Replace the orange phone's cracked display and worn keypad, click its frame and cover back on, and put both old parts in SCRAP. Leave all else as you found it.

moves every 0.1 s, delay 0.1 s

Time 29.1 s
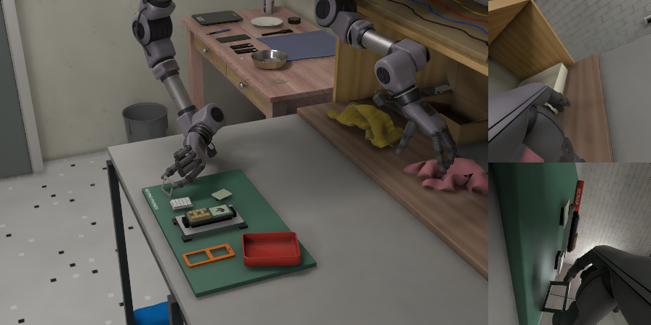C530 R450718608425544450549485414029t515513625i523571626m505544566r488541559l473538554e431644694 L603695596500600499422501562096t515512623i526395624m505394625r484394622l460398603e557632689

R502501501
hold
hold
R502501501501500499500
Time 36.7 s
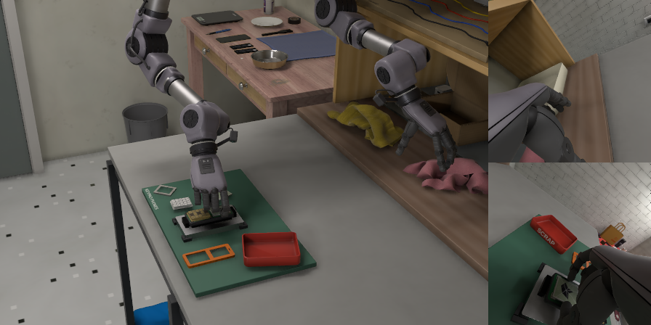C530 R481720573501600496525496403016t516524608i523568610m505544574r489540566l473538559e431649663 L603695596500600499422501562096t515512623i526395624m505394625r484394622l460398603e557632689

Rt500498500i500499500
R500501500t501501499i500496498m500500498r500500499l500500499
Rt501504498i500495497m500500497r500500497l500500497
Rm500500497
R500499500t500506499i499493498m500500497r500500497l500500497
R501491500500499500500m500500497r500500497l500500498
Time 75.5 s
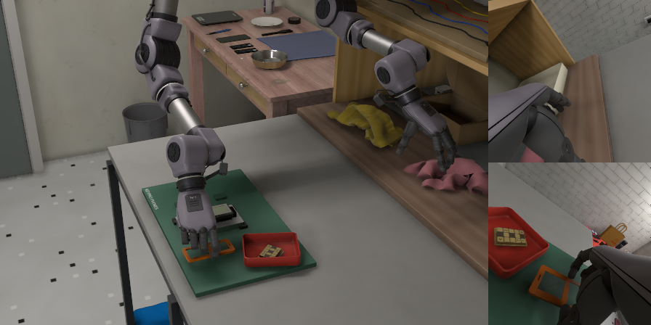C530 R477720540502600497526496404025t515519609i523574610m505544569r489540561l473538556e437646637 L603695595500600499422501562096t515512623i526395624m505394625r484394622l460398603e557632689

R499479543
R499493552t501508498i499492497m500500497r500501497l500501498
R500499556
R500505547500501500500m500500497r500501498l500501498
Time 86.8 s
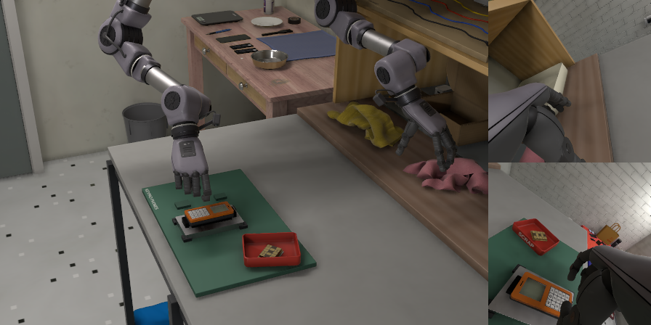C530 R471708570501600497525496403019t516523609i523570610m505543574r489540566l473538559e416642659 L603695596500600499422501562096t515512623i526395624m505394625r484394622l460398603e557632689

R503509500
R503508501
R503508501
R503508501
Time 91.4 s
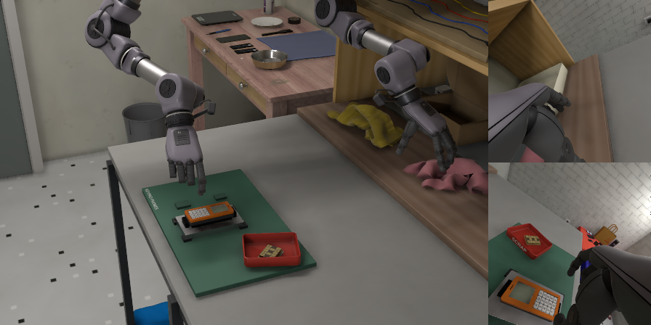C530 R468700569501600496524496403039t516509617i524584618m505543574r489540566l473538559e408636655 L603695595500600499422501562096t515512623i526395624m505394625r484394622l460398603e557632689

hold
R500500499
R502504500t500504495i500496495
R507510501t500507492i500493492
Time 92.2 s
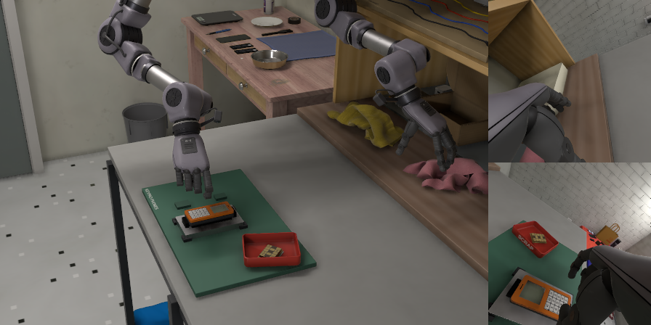C530 R474709571501600496525496403023t516520608i523574610m505543574r489540566l473538559e418643659 L603695596500600499422501562096t515512623i526395624m505394625r484394622l460398603e557632689

R507518502t500505499i500494498m500500499r500500499l500500499
R504516501t499500500i500499500m500500501l500500501
R502515501t500500499i500499500m500500501l500500501
R501513500t500508498i499491497m500500498r500500498l500500499
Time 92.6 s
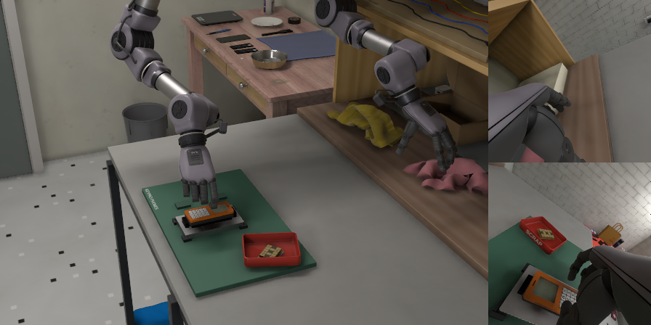C530 R475715571501600497525496403020t515522608i523571609m505543574r489540566l473538560e423646661 L603695596500600499422501562096t515512623i526395624m505394625r484394622l460398603e557632689

R500509500t500499500i500499500m500501500r500500501l500500499
R500504500t500498501m500500501r500500501
R500501500m500500501l500500501
hold
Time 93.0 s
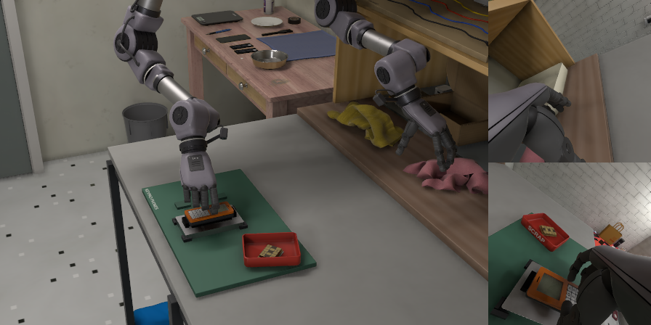C530 R475717571501600496525496403019t515523608i523569609m505544574r489540566l473538559e425646661 L603695595500600499422501562096t515512623i526395624m505394625r484394622l460398603e557632689

hold
R500503500
R500505500
R499506500500501500500
R498505500500502500500
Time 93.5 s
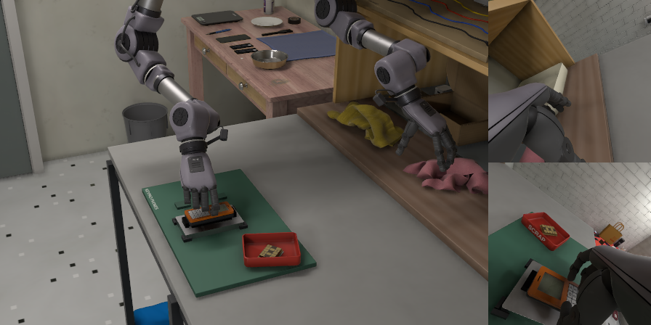C530 R475719571501600497525496403019t516522608i523570609m505544574r489540566l473538560e425647661 L603695596500600499422501562096t515512623i526395624m505394625r484394622l460398603e557632689

R498506501
R498508502
Ri500501501
R498507502t499500502
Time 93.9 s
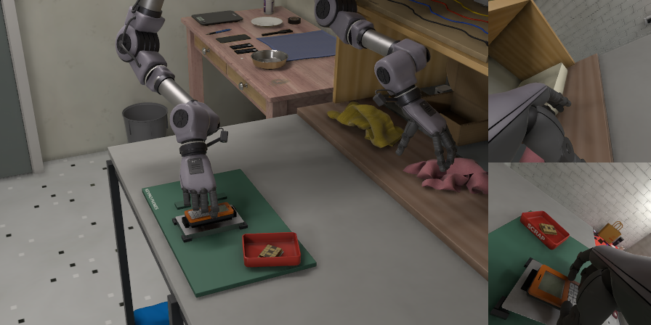C530 R475719571502600496524496403019t516523607i523570609m505544574r489540566l473538560e426647661 L603695595500600499422501562096t515512623i526395624m505394625r484394622l460398603e557632689

hold
hold
R497510503t499497503i500503502
R497512504501500501500
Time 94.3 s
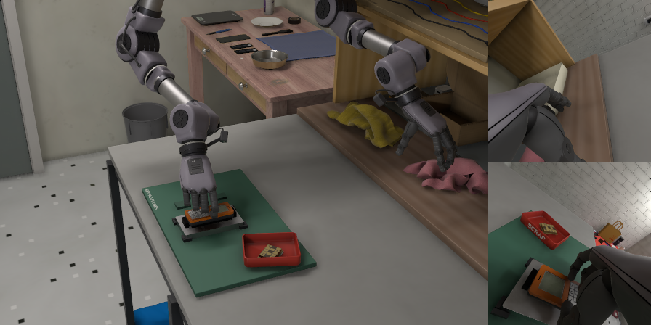C530 R475719571502600497524496403019t516523607i523570609m505544574r489540566l473538560e426647661 L603695595500600498422501562096t515512623i526395624m505394625r484394622l460398603e557632689

R496515505i500504502
R495517506t499496504
R495518506i500504503
R495517506502501502500t498495505i500504503
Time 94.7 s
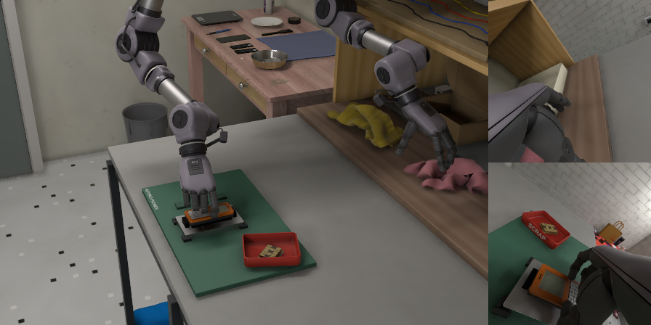C530 R475720571502600497524496403019t516523606i523571608m505544574r489540566l473538560e426647662 L603695595500600498422501562096t515512623i526395624m505394625r484394622l460398603e557632689

Rt498495506i500505504
Rt498494506
R496516506t498494507i500506505
R497512504500501501500t498493507
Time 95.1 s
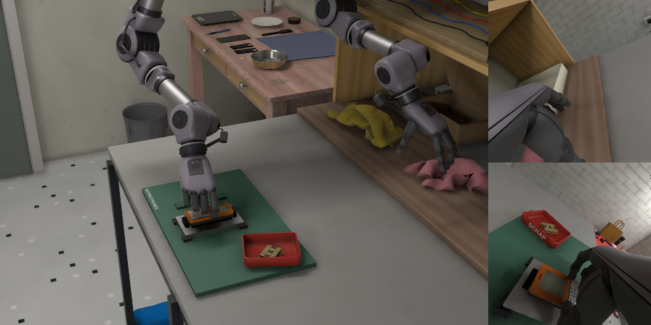C530 R475720571502600498524497403019t516523606i523571608m505544574r489540566l473538560e426647661 L603695595500600498422501562096t515512623i526395624m505394625r484394622l460398603e557632689

R498506502t498493507
R499500501499500501500t498492507i501507505
R500495499
R500491500t498492503i500501500
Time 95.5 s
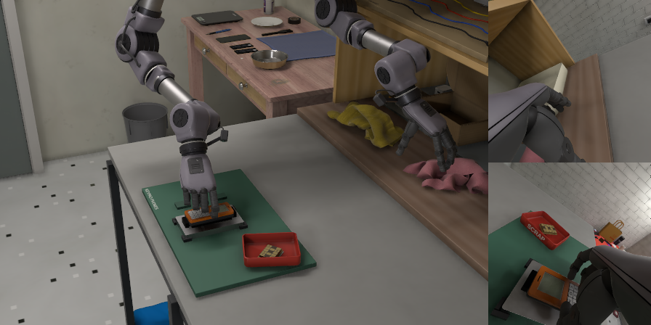C530 R475718571502600497524497403024t515521611i523576613m505544574r489540566l473538560e425647661 L603695595500600498422501562096t515512623i526395624m505394625r484394622l460398603e557632689

R500489501i500496497
R500492500t501503497i500496497
Rt502506496i500497498
Rt502505496
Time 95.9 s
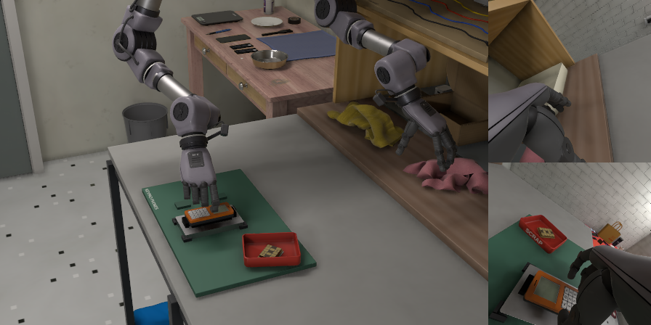C530 R475715571501600497524497403025t515518611i523573610m505544574r489540566l473538560e424646661 L603695595500600499422501562096t515512623i526395624m505394625r484394622l460398603e557632689

R500500500
Rt500501499
R500496500t500496500i501504500
R500488500t500493503i501507503
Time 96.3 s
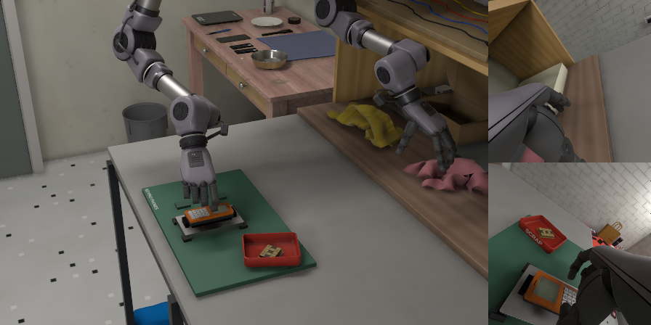C530 R475714571501600497524497403024t516520609i523573610m505544574r489540566l473538560e423646661 L603695596500600499422501562096t515512623i526395624m505394625r484394622l460398603e557632689

R495477498t500490507i501510507
R487467496i501507507
R482465496
R484473497t500498502
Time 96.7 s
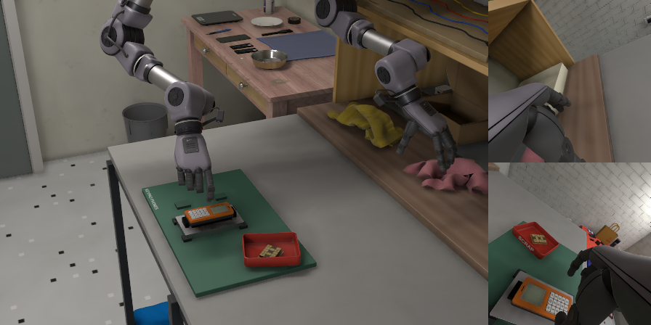C530 R471702570501600497524496403038t516510615i524583618m505544574r489540566l473538560e412639657 L603695595500600499422501562096t515512623i526395624m505394625r484394622l460398603e557632689

R489483498
hold
hold
hold
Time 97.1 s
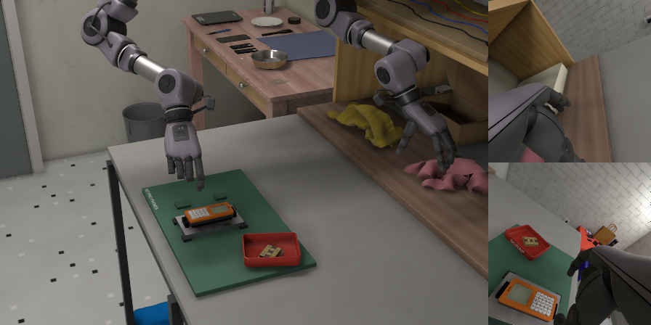C530 R468697569501600497524497403039t515509617i524583618m505544574r489540566l473538560e407635654 L603695596500600499422501562096t515512623i526395624m505394625r484394622l460398603e557632689

hold
hold
R500500500
hold
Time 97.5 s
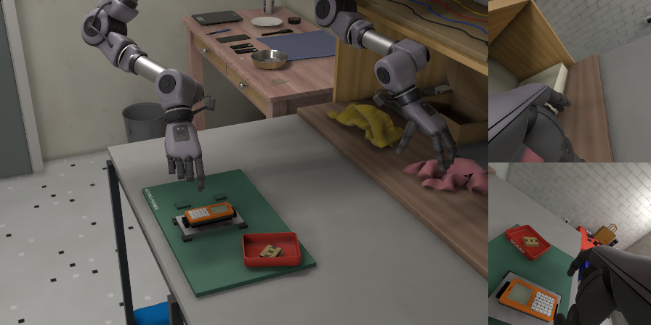C530 R468697569501600497524497403039t515509617i524583618m505544574r489540566l473538560e407635654 L603695596500600499422501562096t515512623i526395624m505394625r484394622l460398603e557632689

hold
hold
hold
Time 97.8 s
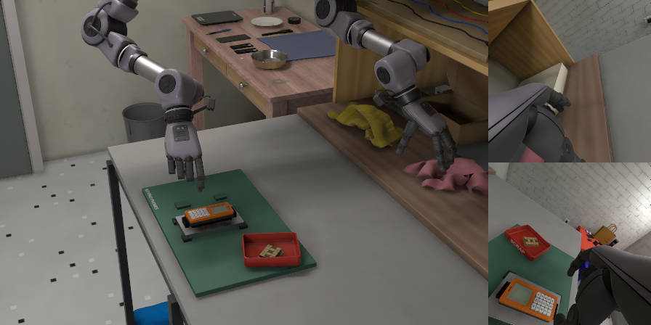C530 R468697569501600497524497403039t515509617i524583618m505544574r489540566l473538560e407635654 L603695596500600499422501562096t515512623i526395624m505394625r484394622l460398603e557632689

hold
hold
hold
hold
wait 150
done
